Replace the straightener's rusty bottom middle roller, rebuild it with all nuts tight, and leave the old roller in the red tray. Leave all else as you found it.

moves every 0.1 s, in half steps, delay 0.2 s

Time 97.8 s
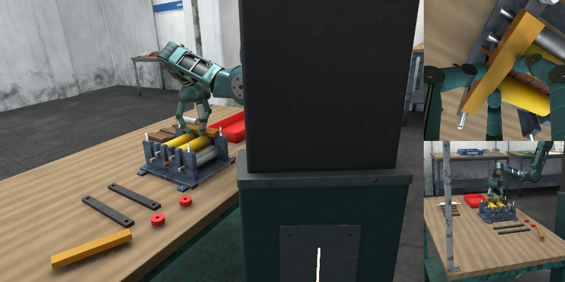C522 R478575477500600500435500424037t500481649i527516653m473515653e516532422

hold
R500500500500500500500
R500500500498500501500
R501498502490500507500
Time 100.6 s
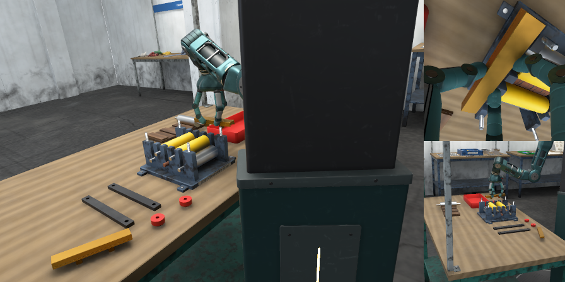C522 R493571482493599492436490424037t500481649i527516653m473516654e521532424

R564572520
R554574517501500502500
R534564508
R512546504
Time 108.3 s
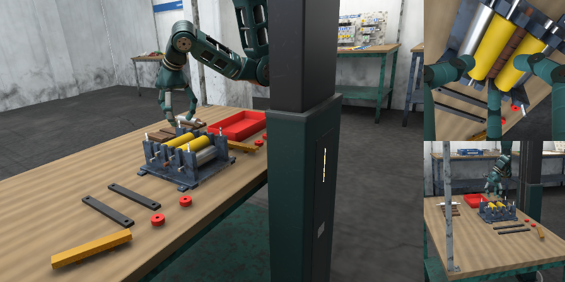C522 R464562469500600500575500434052t500466652i529517653m470518653e531534481

R498500501
hold
hold
hold
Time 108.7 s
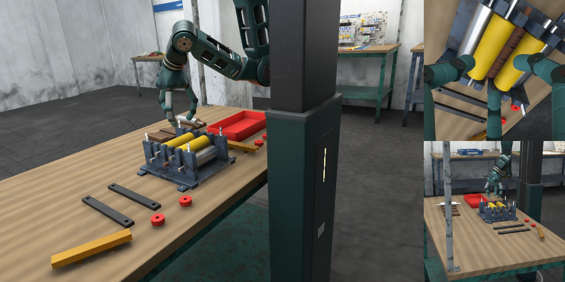C522 R464562469500600500575500434052t500466652i529517653m470518653e531534481

R501524497
R498548494500498500500
R498560494500496500500
R497554495
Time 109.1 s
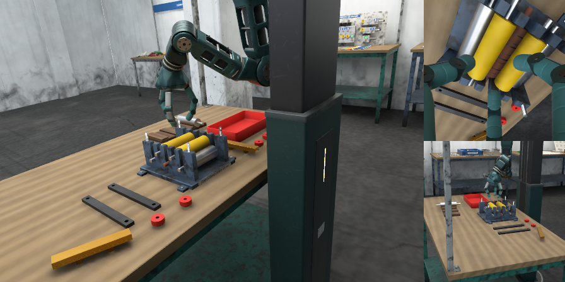C522 R464563469500600500575500434052t500466652i529517653m470518653e532534482

R499534498
hold
hold
hold
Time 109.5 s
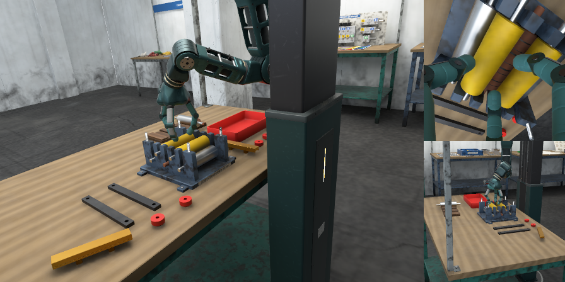C522 R464574468500600500576500435052t500466652i529517653m470518653e535533483

hold
hold
R497500499
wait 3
Rt500494500i505503500m496502500
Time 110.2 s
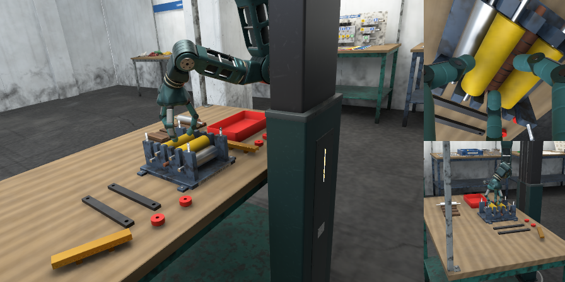C522 R463574468500600500576500435052t500466652i529517653m470518653e535533483

R500504500t500493500i506504500m495503500
R500518500
R503532501500498500500
R503534501
R503530501
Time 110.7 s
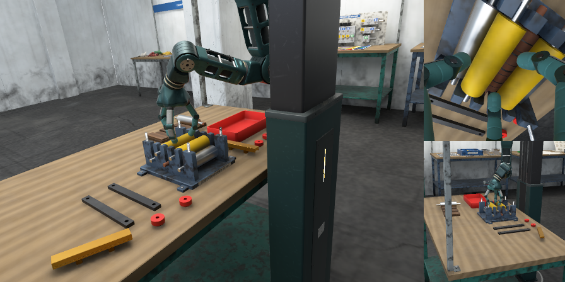C522 R463575468500600500576500435063t500460652i534520653m466520653e535533483

R501518502
R500506500
hold
hold
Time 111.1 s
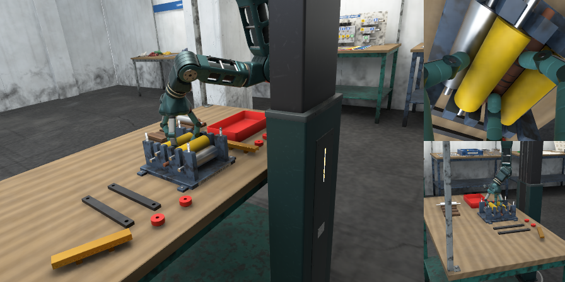C522 R464581468500600500577500436065t500459652i536521653m465520653e537532484

Rt500511501i491495500m508495500
Rt500512504
Rt500524496
Rt500533485i495497499m505497499
Rt500534482i493496498m507496498
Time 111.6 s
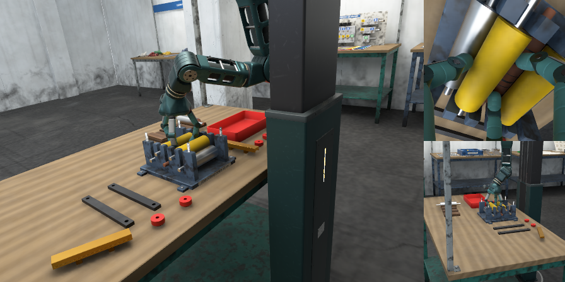C522 R464581468500600500577500436053t500465655i530517653m470517653e537532484

Ri489494497m511494497
Ri486492495m515492495
Ri482490494m518490494
Ri481489493m519489493
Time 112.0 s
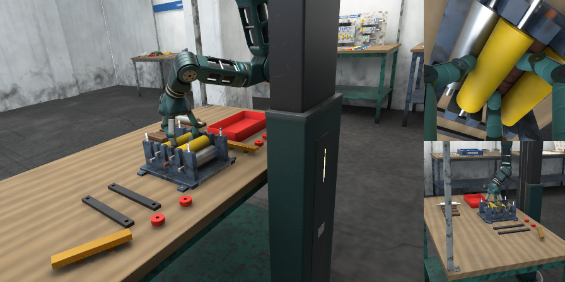C522 R463581468500600500576500436052t500468653i531518654m469518653e537532484

Ri481489493
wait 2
R502496499
R502492499
R502474499
R502456499
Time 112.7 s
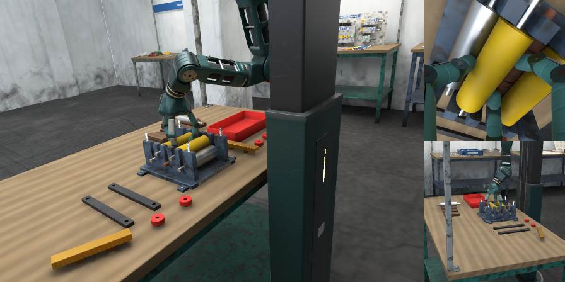C522 R464581468500600500576500436051t500467653i530517653m470517653e537533484

R502446499
R502450499
R501466497
hold
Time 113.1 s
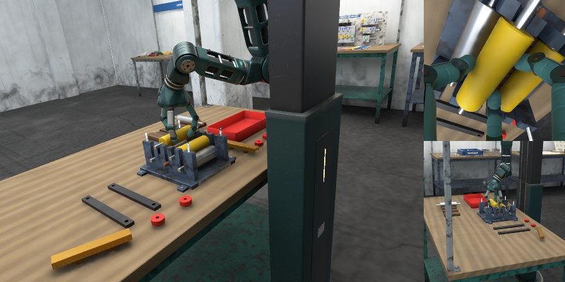C522 R464574469500600500576500436050t500467653i530517653m471517653e536533484

R500492500
hold
hold
R501474502500504500500
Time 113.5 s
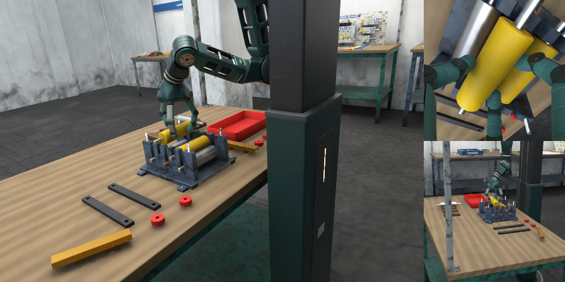C522 R464571468500600500577500436050t500467653i530517653m471517653e535533483

R497452507500508500500
R487446528500520500500
R478454553500532500500
R473466568500538500500
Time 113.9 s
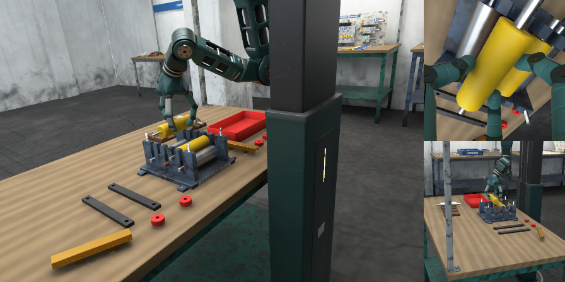C522 R463565469500600500574500433050t500467653i530517653m471517653e533534482

R473478568501538502500
R475488567503538501500
R476494564503540501500
R476496562501540502500
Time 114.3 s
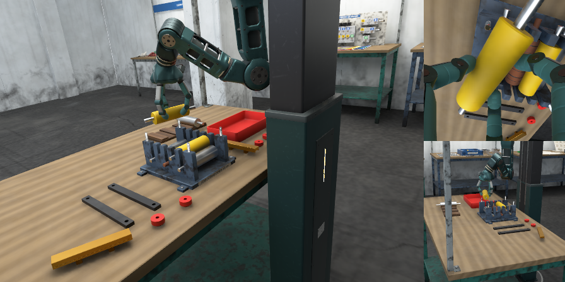C522 R458559483500600499554499416050t500467653i530517653m471517653e525535476

R477498559501538502500
R477508556501538502500
R479518555501538502500
R481524551500538500500
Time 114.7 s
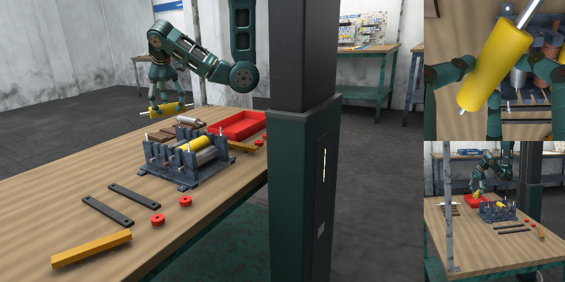C522 R453560496499600499528500404050t500467653i530517653m471517653e516536474

R483524550503538501500
R482526548503540501500
R482526548501540502500
R480526549501538502500
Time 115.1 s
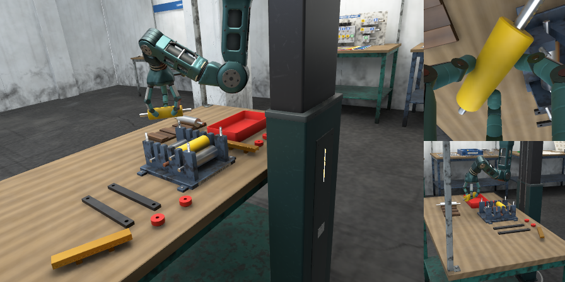C522 R448566508499600500496500400050t500467653i530517653m471517653e507535476

R481526551501538502500
R479528552503538501500
R479528552503538501500
R479528555500538500500
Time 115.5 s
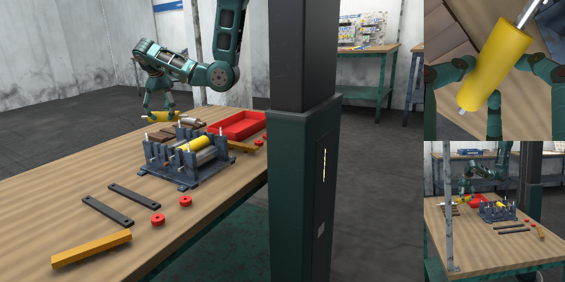C522 R445572517498600500472500404050t500467653i530517653m471517653e502534479

R478530558500538500500
R478532560501538502500
R478534560503538501500
R479528555503532501500
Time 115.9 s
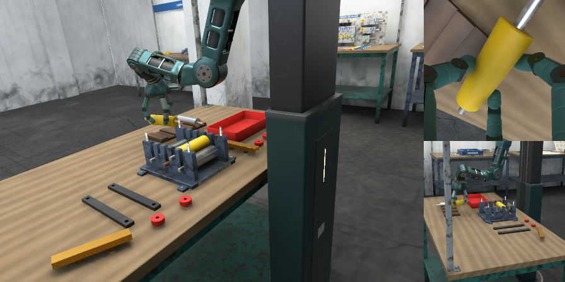C522 R440580531498600501444500417050t500467653i530517653m471517653e490531487

R483520543501524502500
R491510523501512502500
hold
hold
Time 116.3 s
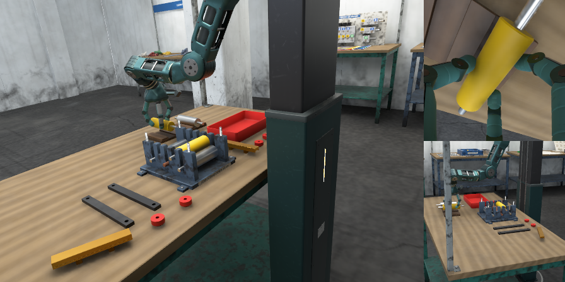C522 R436586540498600502430500428050t500467653i530517653m471517653e483527493

hold
hold
hold
R501496502499500498500
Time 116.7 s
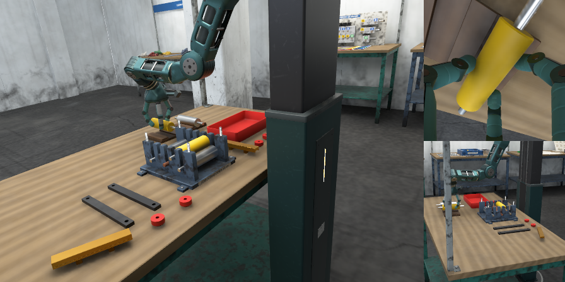C522 R436586539498600502430500428050t500467653i530517653m471517653e483527493

R503498501
R502508499
R502522499
R502526499
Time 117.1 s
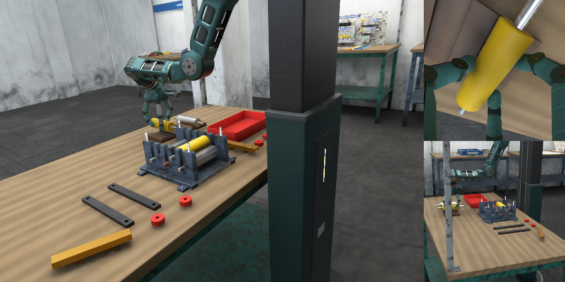C522 R436586540499600501430500428050t500467653i530517653m471517653e482527493

R500520500
R500508500
hold
hold
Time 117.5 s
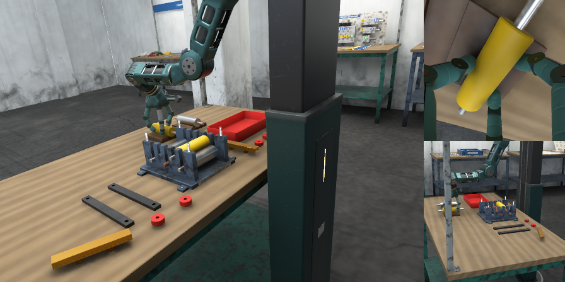C522 R436592540499600501430500428050t500467653i530517653m471517653e482526494

hold
hold
R502496499
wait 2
R503500501t500517494i498499500m501499500
Rt500501500i499500500m501500500
R504498502t500499500i501500500m499500500
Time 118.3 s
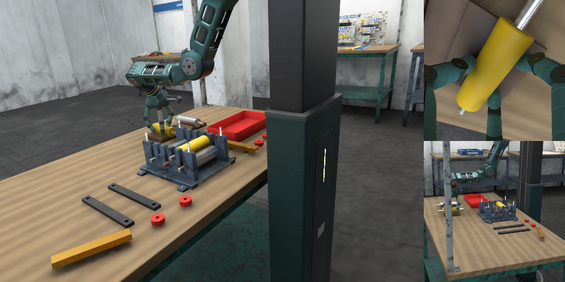C522 R436592540499600501430500428050t500467653i530517653m471517653e482527494

Rt500499500i501501500m499501500
R504498502t500499500i502501500m498501500
R503492501t500499500i503502500m497502500
R503474501t500494499i506504499m493504499
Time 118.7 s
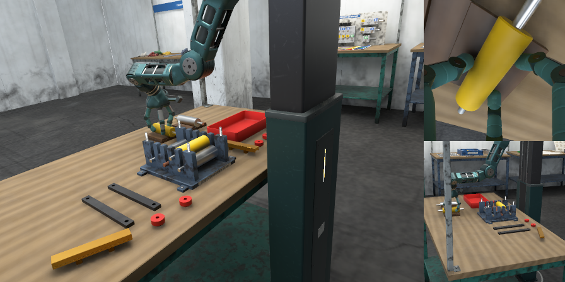C522 R437592540498600501430500428055t500464654i531518654m469518653e482527494

R503456498t500495499i506503499
R509444484499490498500t500497499i502501499m497502499
R514440467499480498500m500500499
R525448447499470498500i498499500m502499500
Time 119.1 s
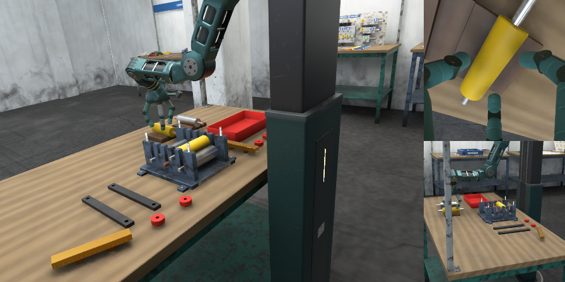C522 R438584539499600501432500427067t500459653i537521653m463521653e484528493

R532458433500466500500
R534466429500462500500
R532470433499462498500
R530472437499462498500
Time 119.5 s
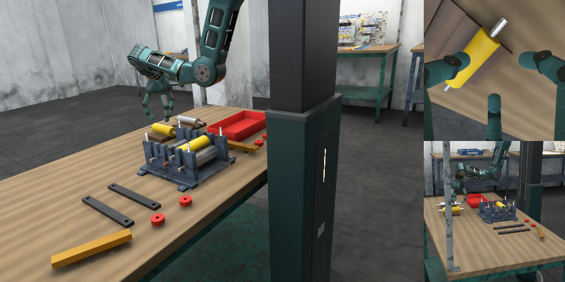C522 R444574527498600501451500413064t500459653i535520653m465520652e494532484

R528472438499462498500
R528472441499462498500
R528474441499464498500
R528476441497464499500
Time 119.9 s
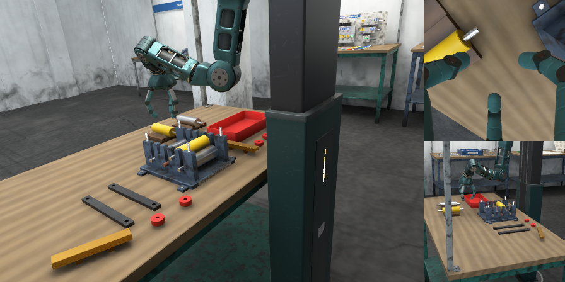C522 R449569515499600501473501404064t500459653i535520653m465520653e502534479

R528480441498462501500
R529486440500462500500
R529492440499462498500
R529498440499464498500
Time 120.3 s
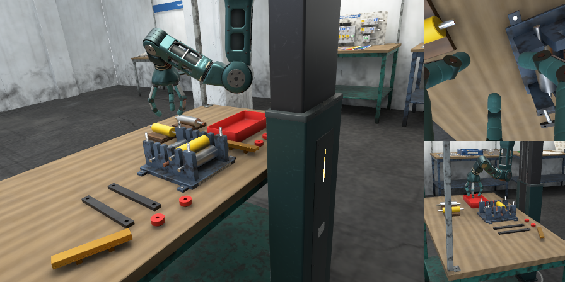C522 R456564501499600501503501400064t500459653i535520653m465520653e515536475

R528500438499464498500
R530500437498462501500
R530500437498462501500
R532504436499462498500
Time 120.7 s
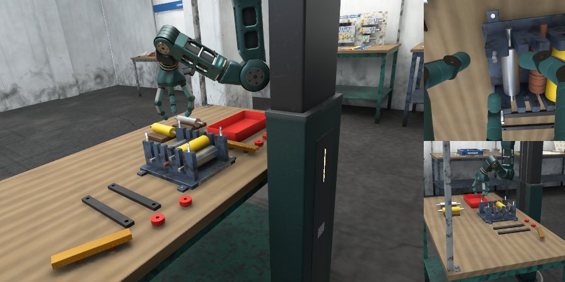C522 R461564490500600501526501404064t500459653i535520653m465520653e523535475

R531508434499462498500
R531514434497464499500
R531520431497464499500
R535524426499462498500
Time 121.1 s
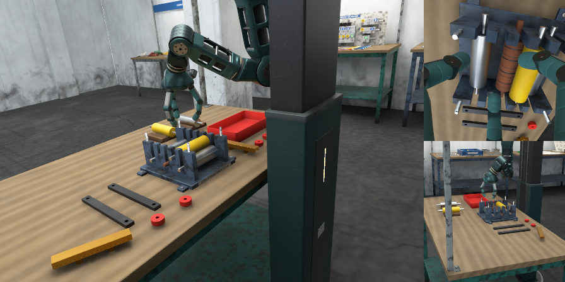C522 R467565476500600501552501414064t500459653i535520653m465520653e533534480

R535528426499464498500
R527534443499472498500
R516536466497480499500
R506524484497488499500
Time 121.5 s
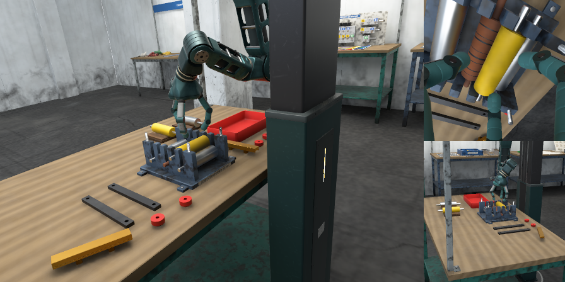C522 R474570462500600501572501430064t500459653i535520653m465520653e534532490

hold
R502502499500500500500
hold
R500500500
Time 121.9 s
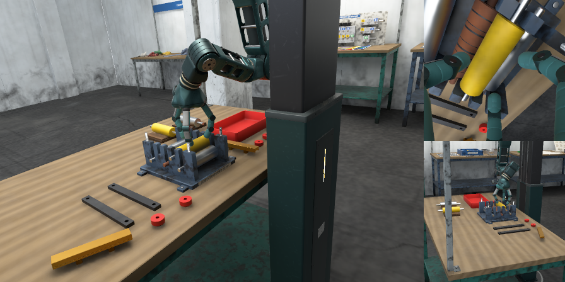C522 R476574458500600500577500436064t500459653i535520653m465520653e534532493

hold
hold
hold
R497500499
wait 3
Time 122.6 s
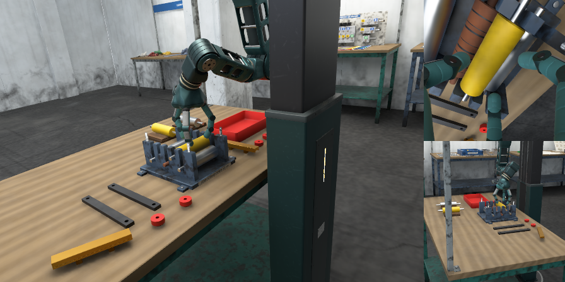C522 R475574458500600500577500436064t500459653i535520653m465520653e533532493

R501516502t500499500i501500500m499501500
R501532502
R501538502
R502530499498502501500
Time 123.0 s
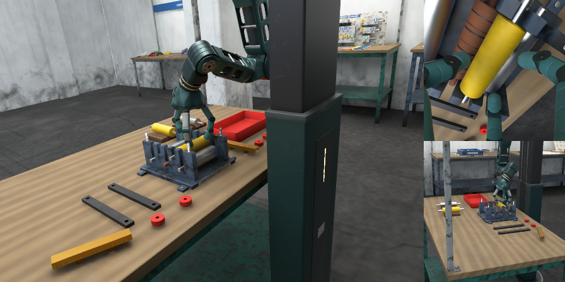C522 R476577458500600500577500436065t500459653i535520653m465520653e534531494

R502518499
R500506500
hold
hold
